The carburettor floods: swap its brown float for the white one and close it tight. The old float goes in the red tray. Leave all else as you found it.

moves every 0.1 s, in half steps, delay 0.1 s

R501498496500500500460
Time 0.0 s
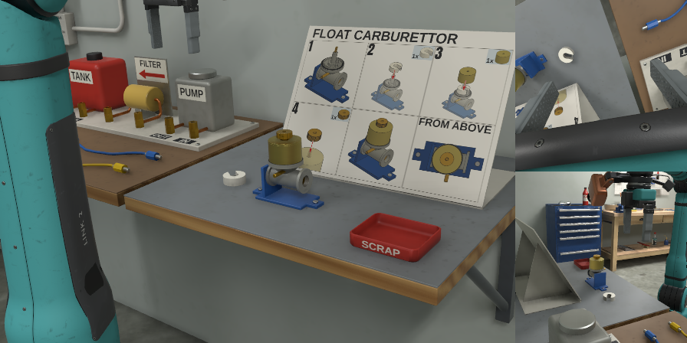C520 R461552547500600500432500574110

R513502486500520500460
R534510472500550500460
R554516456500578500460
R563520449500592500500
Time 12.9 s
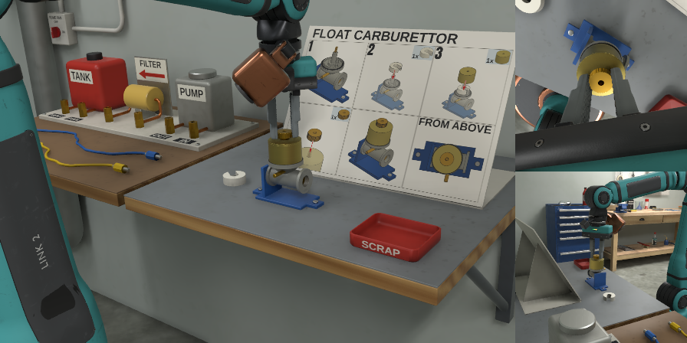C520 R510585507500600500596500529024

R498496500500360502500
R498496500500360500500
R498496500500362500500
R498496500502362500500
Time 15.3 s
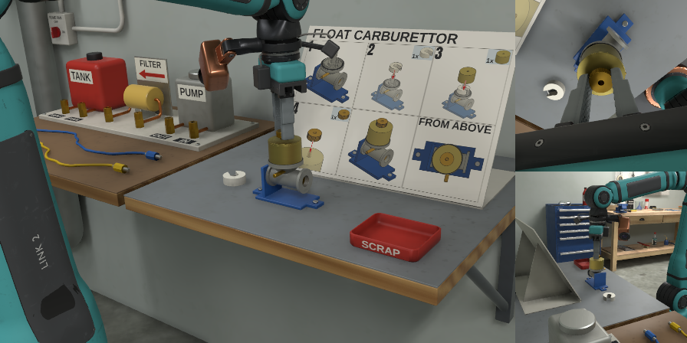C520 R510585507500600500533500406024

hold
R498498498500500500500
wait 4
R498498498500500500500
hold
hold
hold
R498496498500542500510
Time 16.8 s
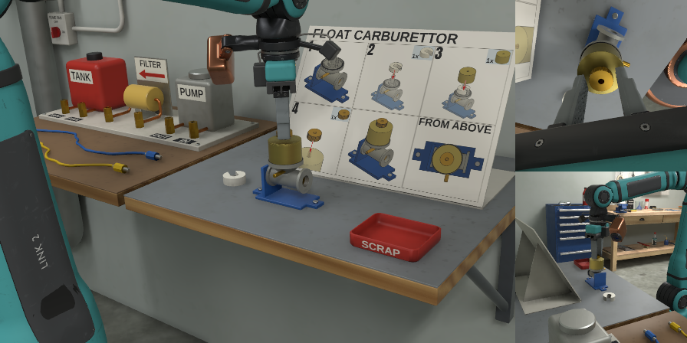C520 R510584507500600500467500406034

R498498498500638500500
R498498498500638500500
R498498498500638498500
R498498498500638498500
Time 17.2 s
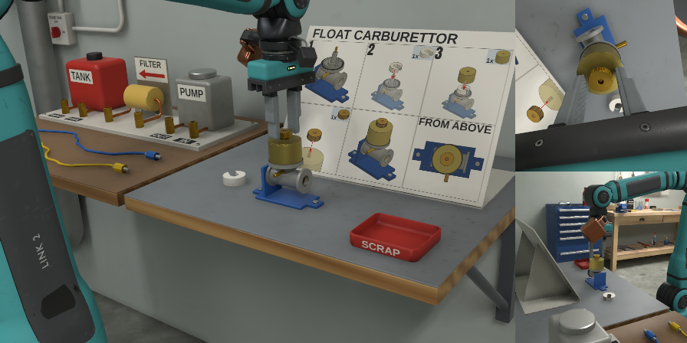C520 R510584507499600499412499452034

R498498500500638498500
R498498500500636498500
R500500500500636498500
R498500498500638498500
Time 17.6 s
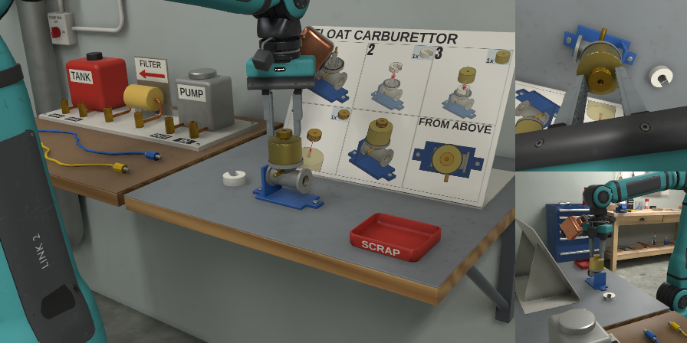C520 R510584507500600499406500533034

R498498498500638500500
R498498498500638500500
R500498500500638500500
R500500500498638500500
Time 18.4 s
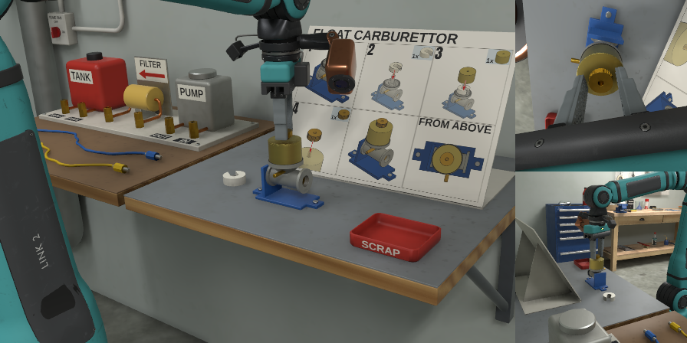C520 R510585507500600500542500591034

R498500500500638500500
R500500500500638500500
R500500500498638500500
R500498498500638500500
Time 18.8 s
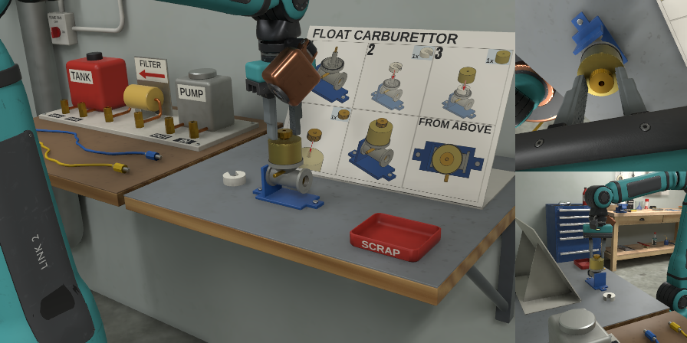C520 R510585507501600500598499519034

R498498498500636502500
R498498498500604502500
R498498498500558502500
R500498498500520500500
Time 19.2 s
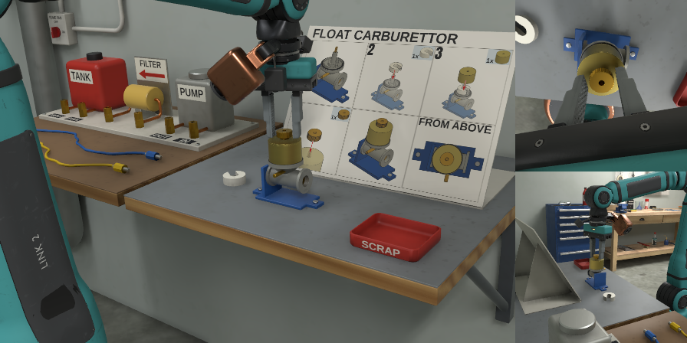C520 R510585507500600500593500464034

hold
hold
R498498500500498500486
hold
hold
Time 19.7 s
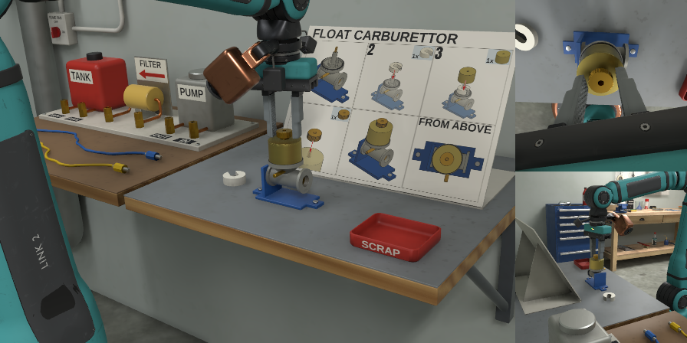C520 R510585507500600500593500463026

hold
hold
R498498498500468500500
R498496498500422500500
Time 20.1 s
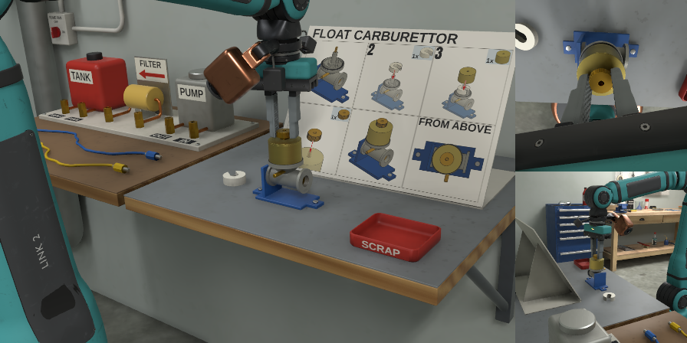C520 R510585507500600500594500466024

R498496498500382500500
R498496500500366500500
R498496500500362500500
R498496500500362500500
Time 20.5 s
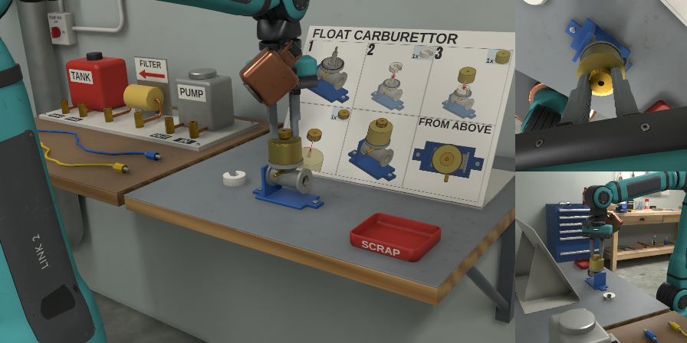C520 R510585507500600500592500539024

R498496500500362500500
R498496498500362500500
R498496498500362500500
R498496498500362500500
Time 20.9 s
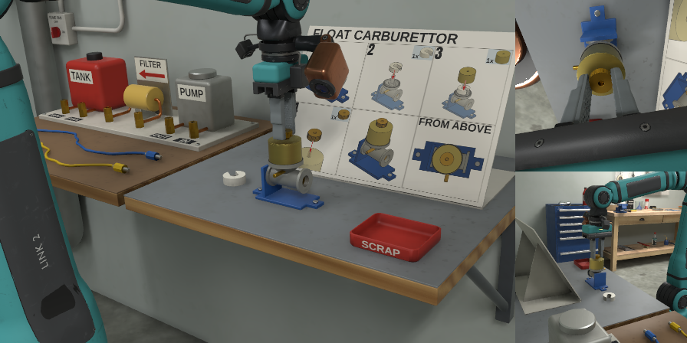C520 R510585507500600500532500595024

R498494500500362500500
R498494500500362502500
R498494500500362502500
R498494500502362500500
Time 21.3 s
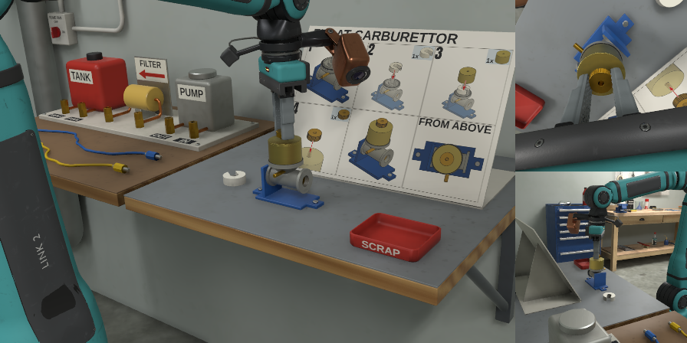C520 R510585507500600499451501587024

R498494500502362500500
R498494500502364500500
R498494500502364502500
R498494500502362502500
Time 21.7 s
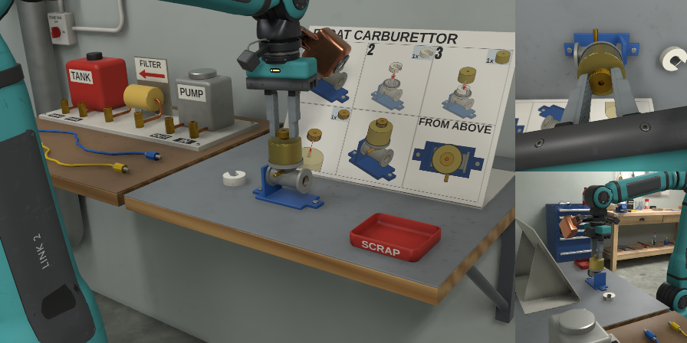C520 R510585507500600499403501523024

R498494500502362502500
R498494500502362502500
R498492500500362502500
R498492500500362502500
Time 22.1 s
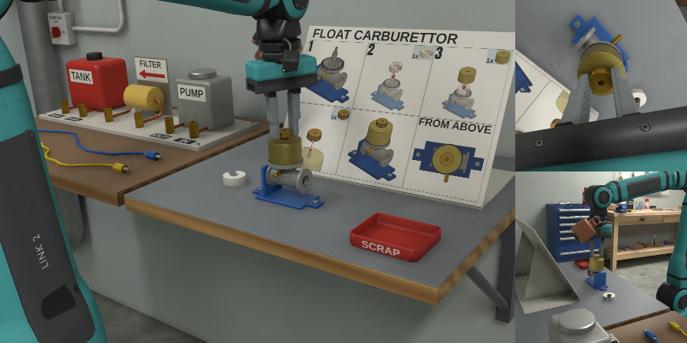C520 R510585507500600499418500443024

R498492500500362502500
R498492500500362502500
R498492500500362502500
R498492500500364502500
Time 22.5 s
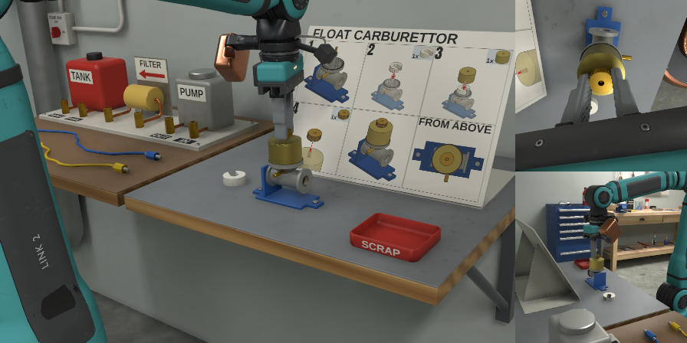C520 R510585507501600500487500401024

R498492500500396502500
R498492500500440502500
R498492500500480500500
hold
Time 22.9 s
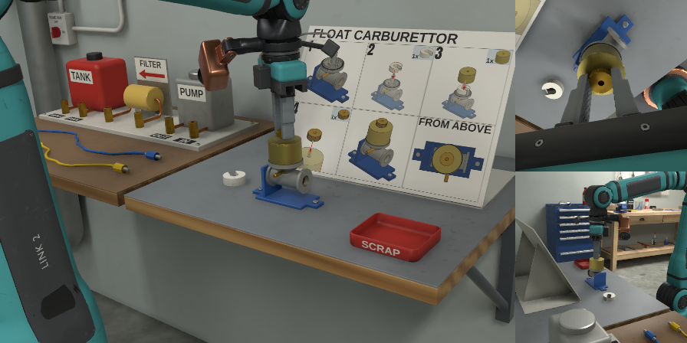C520 R510585507500600500534500406024

hold
R498498498500500500500
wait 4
R498498498500500500500
hold
hold
hold
R498496498500542500510
R498494500500582500500
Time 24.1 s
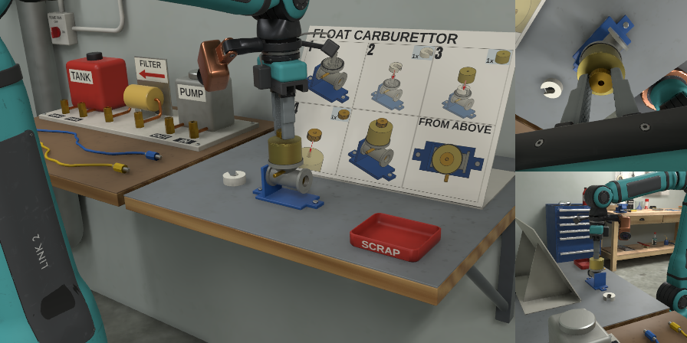C520 R510585507500600500530500405035

R498492500500618500500
R498496500500630500500
R498498498500636500500
R498500498500638500500
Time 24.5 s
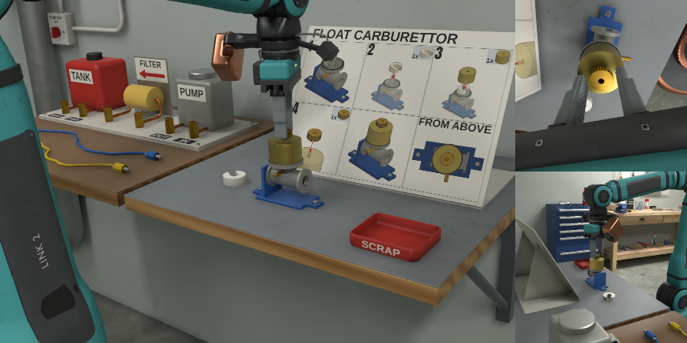C520 R510584507500600499457499410034

R500498498500638498500
R500498498500638498500
R498498498500638498500
R498498500500638498500
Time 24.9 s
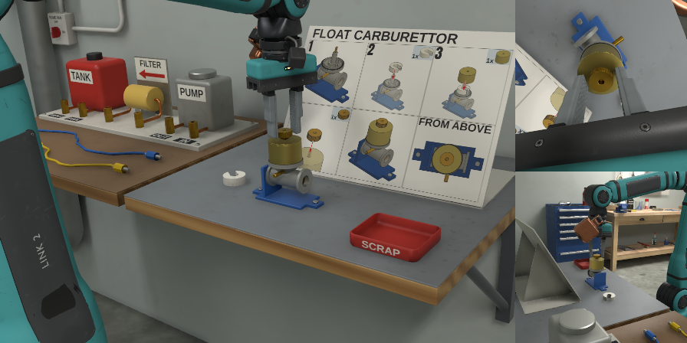C520 R510584507499600499404499472034

R498498500500638498500
R498498500500638498500
R498500498500638498500
R498498498500636498500
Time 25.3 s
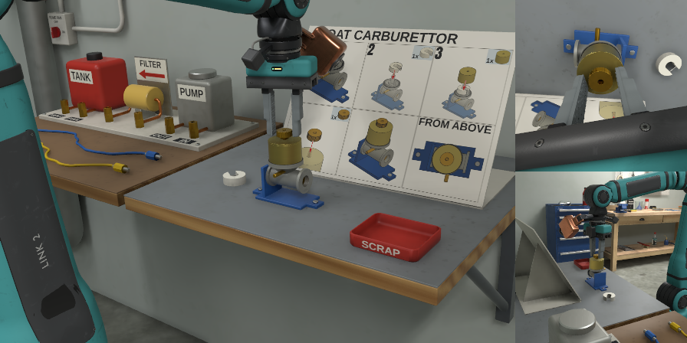C520 R510584507500600500415500552034

R500498498500636500500
R500498500500638500500
R498500500500638500500
R498500500498638500500
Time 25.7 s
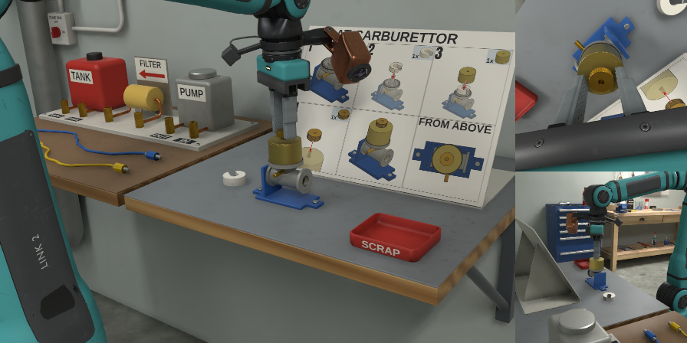C520 R510584507499600500482500598034

R498498498498638500500
R500498498498638500500
R498498498500638500500
R498498498500636500500
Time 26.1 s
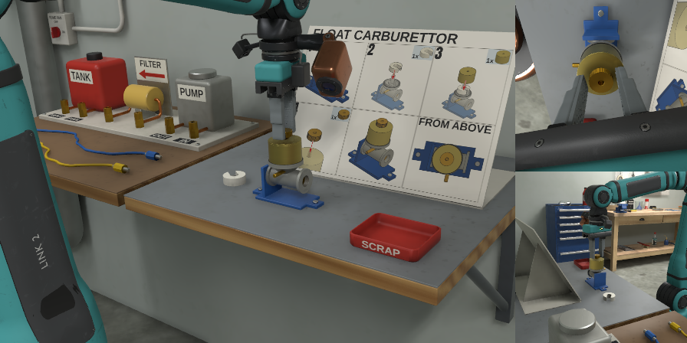C520 R510584507500600500561500580034

R498498500500636500500
R500498500498638500500
R500500500500638500500
R498500498500636500500
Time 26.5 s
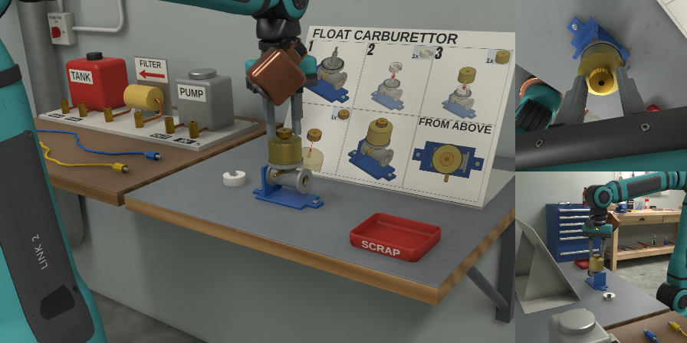C520 R510584507500600500600500509034

R498498498500604500500
R498498498500560502500
hold
hold
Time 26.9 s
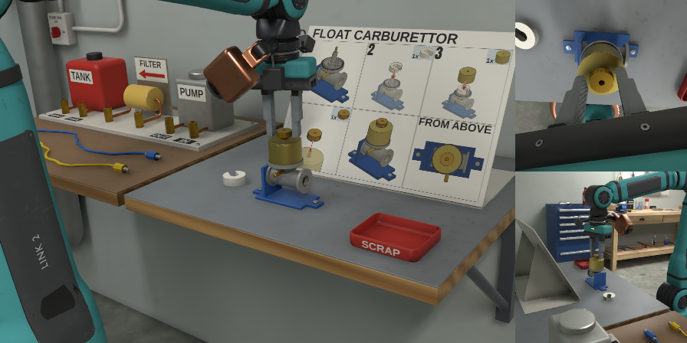C520 R510585507500600500593500462034

hold
R498498498500498500486
hold
hold
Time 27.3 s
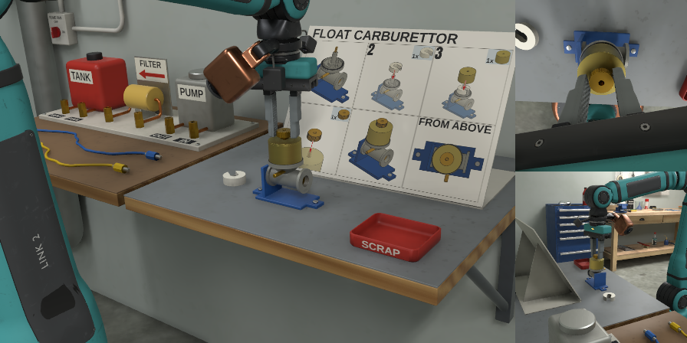C520 R510585507500600500593500463025

hold
R498496500500486500500
R498496500500446500500
R498496500500402500500
R498496500502372500500
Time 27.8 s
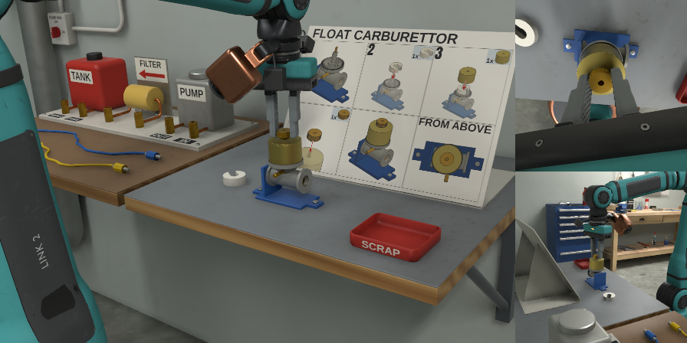C520 R510585507500600500598500479024

R498496500502362500500
R498496500502360500500
R498496500500362500500
R498496500500362500500
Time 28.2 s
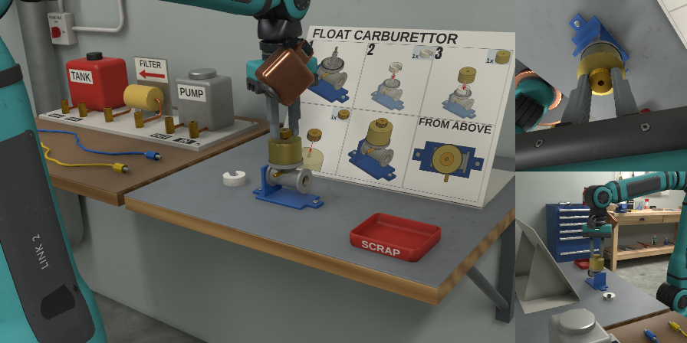C520 R510585507499600500582500557024

R498496500500362500500
R498494500502360500500
R498494500502360500500
R498494500502360500500
